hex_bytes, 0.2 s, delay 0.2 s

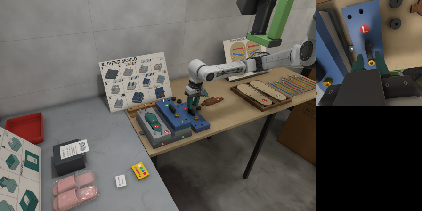R 198 653 913, 0 100 0, 90 0 43, 32. Base. Camera 717, 1 58 81, 100 -1 0

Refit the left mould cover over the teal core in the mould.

8047FE8CB800800800AA1800800800
